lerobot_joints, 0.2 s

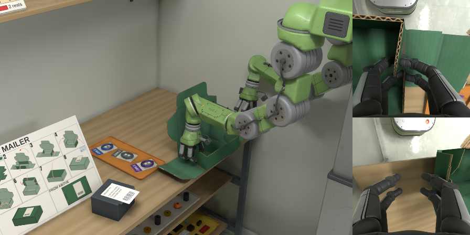R joints 19 -6 41 60 59 -124 -60, 478 -260 76, 1 29 -96, 5 96 29, 42, tips 19 -29 147, 18 29 147, -18 28 147, -18 -29 147. L joints -13 0 37 49 29 -105 -44, 502 118 20, 0 7 -100, 2 100 7, 0, tips 19 -17 130, 18 -33 147, -18 -22 147, -18 -7 133. Torso joints 802. Base. Camera -438 1439 1091, 54 -70 -47, -78 -62 3
{"right_j1.pos": 18.6, "right_j2.pos": -5.7, "right_j3.pos": 41.3, "right_j4.pos": 59.7, "right_j5.pos": 59.5, "right_j6.pos": -124.1, "right_j7.pos": -60.2, "right_grip.pos": 33, "right_thumb_x.pos": 18.9, "right_thumb_y.pos": -29.2, "right_thumb_z.pos": 146.5, "right_index_x.pos": 18.4, "right_index_y.pos": 28.9, "right_index_z.pos": 146.8, "right_middle_x.pos": -18.4, "right_middle_y.pos": 28.3, "right_middle_z.pos": 146.6, "right_ring_x.pos": -18.4, "right_ring_y.pos": -29.0, "right_ring_z.pos": 146.7, "left_j1.pos": -13.0, "left_j2.pos": 0.5, "left_j3.pos": 36.7, "left_j4.pos": 48.9, "left_j5.pos": 29.3, "left_j6.pos": -105.5, "left_j7.pos": -44.4, "left_grip.pos": 0, "left_thumb_x.pos": 18.9, "left_thumb_y.pos": -17.2, "left_thumb_z.pos": 130.4, "left_index_x.pos": 18.4, "left_index_y.pos": -32.8, "left_index_z.pos": 147.0, "left_middle_x.pos": -18.4, "left_middle_y.pos": -21.9, "left_middle_z.pos": 146.8, "left_ring_x.pos": -18.4, "left_ring_y.pos": -7.3, "left_ring_z.pos": 133.0, "t1.pos": 801.9, "forward.pos": 0.0, "left.pos": 0.0, "turn_left.pos": 0.0}

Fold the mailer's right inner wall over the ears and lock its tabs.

{"right_j1.pos": 15.4, "right_j2.pos": -7.5, "right_j3.pos": 42.8, "right_j4.pos": 60.0, "right_j5.pos": 64.6, "right_j6.pos": -123.8, "right_j7.pos": -56.6, "right_grip.pos": 33, "right_thumb_x.pos": 18.9, "right_thumb_y.pos": -29.2, "right_thumb_z.pos": 146.5, "right_index_x.pos": 18.4, "right_index_y.pos": 28.3, "right_index_z.pos": 146.0, "right_middle_x.pos": -18.4, "right_middle_y.pos": 28.3, "right_middle_z.pos": 146.3, "right_ring_x.pos": -18.4, "right_ring_y.pos": -28.5, "right_ring_z.pos": 146.4, "left_j1.pos": -13.8, "left_j2.pos": 0.9, "left_j3.pos": 35.6, "left_j4.pos": 48.3, "left_j5.pos": 27.1, "left_j6.pos": -104.3, "left_j7.pos": -43.2, "left_grip.pos": 0, "left_thumb_x.pos": 19.1, "left_thumb_y.pos": -29.4, "left_thumb_z.pos": 115.5, "left_index_x.pos": 18.4, "left_index_y.pos": -18.3, "left_index_z.pos": 146.7, "left_middle_x.pos": -18.4, "left_middle_y.pos": -5.0, "left_middle_z.pos": 141.4, "left_ring_x.pos": -18.4, "left_ring_y.pos": -18.5, "left_ring_z.pos": 123.9, "t1.pos": 799.5, "forward.pos": 0.0, "left.pos": -0.1, "turn_left.pos": 0.0}
